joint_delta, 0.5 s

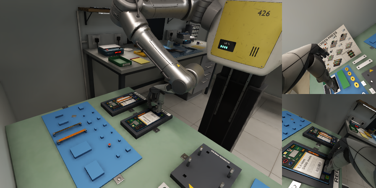R joints 87 29 -110 114 -103 95 23, 413 -158 826, 19 -3 -98, -8 -100 2, 1, tips 18 39 123, 19 64 125, 7 49 68, -11 46 60. L joints 53 77 -36 132 64 -85 64, 589 306 1111, 0 0 -100, -100 0 0, 104, tips 9 10 133, 25 -112 135, 7 -113 135, -11 -113 131. Torso joints 720. Base. Camera 850 219 1229, -60 -63 -50, -75 65 7

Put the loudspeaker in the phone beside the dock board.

R499499500500500500500502t500498500i500501500m500500500r500500500 B500500500
